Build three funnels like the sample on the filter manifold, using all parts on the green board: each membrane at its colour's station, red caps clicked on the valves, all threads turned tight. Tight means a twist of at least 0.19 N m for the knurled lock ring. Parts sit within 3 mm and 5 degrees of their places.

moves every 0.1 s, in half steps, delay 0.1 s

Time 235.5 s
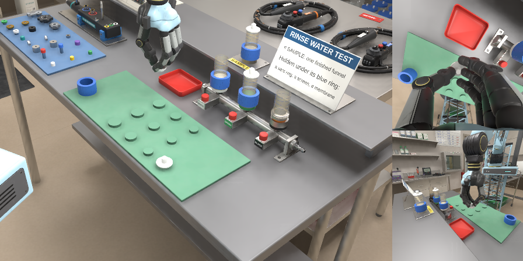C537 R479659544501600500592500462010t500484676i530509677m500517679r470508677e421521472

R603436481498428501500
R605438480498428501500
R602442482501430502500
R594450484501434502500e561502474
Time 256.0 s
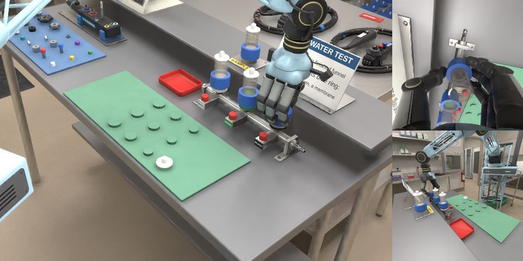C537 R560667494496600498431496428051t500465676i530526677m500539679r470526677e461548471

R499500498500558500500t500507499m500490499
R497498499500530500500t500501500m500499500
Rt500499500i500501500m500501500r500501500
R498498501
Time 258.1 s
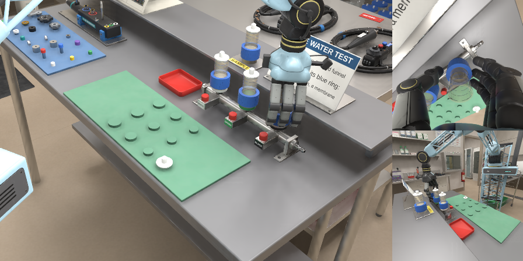C537 R559667494499600496505497400065t500455676i530542678m500543678r470542678e464542466

R496498497502400499500
R497498499503400501500
R499500498501402502500
R499500498501402502500
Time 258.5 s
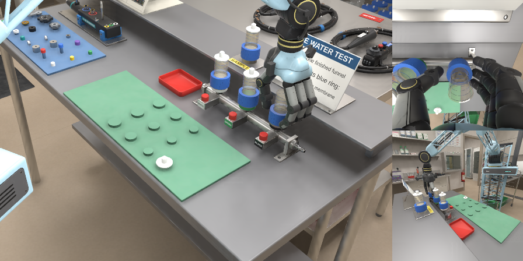C537 R559667494501600497568497427065t500455676i530542678m500543678r470542678e467536460

R498500496500400500500
R500498496500400500500e521482466
R501498497501400502500
R499498498501402502500
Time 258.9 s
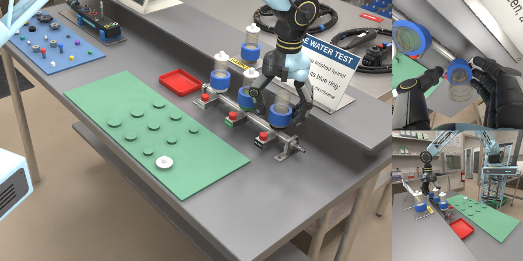C537 R559667493502600498599497487065t500455676i530542678m500543678r470542678e471533453

R501500497501402502500
R501500497501400502500
R501500497501400502500
R501500497501400502500
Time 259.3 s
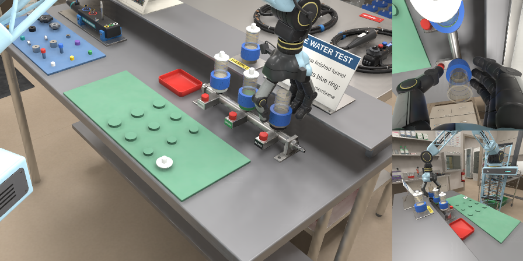C537 R559667493502600500584498554065t500455676i530542678m500543678r470542678e477530445

R502498499501402502500
R502498499500402500500
R502500499500402500500
R502500499500400500500
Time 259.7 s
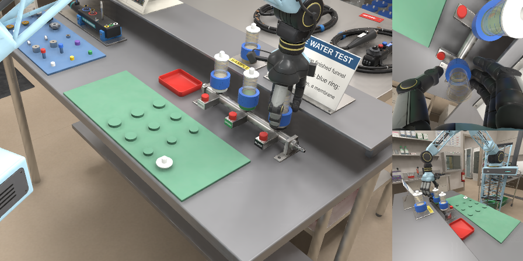C537 R559667493501600501530499595065t500455676i530542678m500543678r470542678e483530436

R503500501498400501500
R503500501498400501500
R501500502500400500500
R500500500501402502500
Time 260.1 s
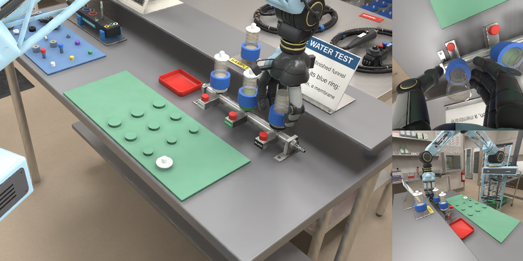C537 R560667493500600500462500592065t500455676i530542678m500543678r470542678e488532430

R502500499500402500500
R503500501500400500500
R499500503500400500500
R499500503500402500500
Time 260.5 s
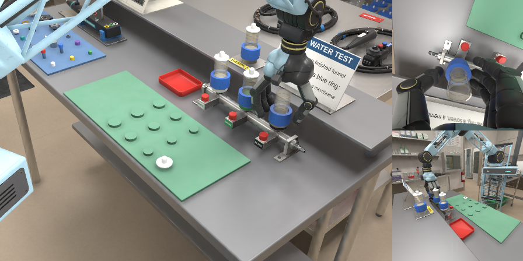C537 R560667493500600500411500546065t500455676i530542678m500543678r470542678e493534423

R501500502500402500500
R501500502500400500500
R499498503500400500500
R498500501502406499500t500503500i500498500m500498500r500498500
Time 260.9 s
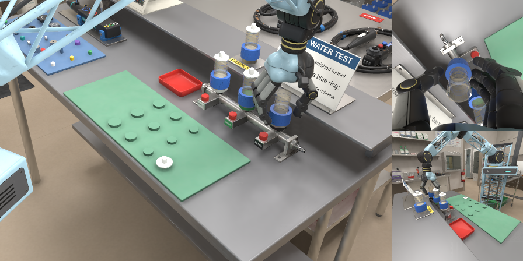C537 R560667493500600500402500479065t500455676i530542678m500543678r470542678e498537417

R496500502502420499500t500506500i500494500m500494500r500494500
R498500501502440499500t500509500i500491500m500491500r500491500
R499498503500466500500t500511500i500489500m500489500r500489500
R500500500t500512500i500489500m500501500r500489500
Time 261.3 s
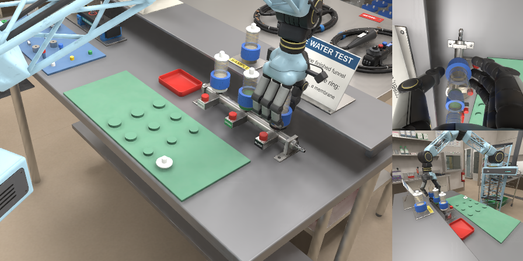C537 R560667494501600500429501429057t500459676i530538678m500539678r470538678e501539412

Rt500502499i500501500m500499499r500501500
Rt500505497i500502499m500495498r500502499
Rt500510496i500500499m500489498r500500499
Rt500511497
